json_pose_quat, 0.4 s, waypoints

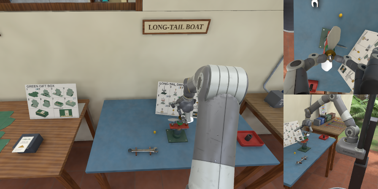R 649 -139 225, 7 1 -100, 97 22 7, 19, tips 0 -22 157, 30 124 157, 0 20 160, -30 123 159. Base. Camera 26 153 928, 78 -2 -63, -3 -100 0
{"arm": {"position": [0.649, -0.139, 0.225], "rotation": [0.023, 0.625, 0.780, 0.026], "gripper": 0.019, "thumb": [0.000, -0.022, 0.157], "index": [0.030, 0.124, 0.157], "middle": [0.000, 0.020, 0.160], "ring": [-0.030, 0.123, 0.159]}, "base": [0.000, 0.000, 0.000]}

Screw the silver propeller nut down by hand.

{"arm": {"position": [0.648, -0.138, 0.225], "rotation": [0.011, 0.285, 0.958, 0.034], "thumb": [0.000, -0.023, 0.158], "ring": [-0.030, 0.125, 0.156]}}
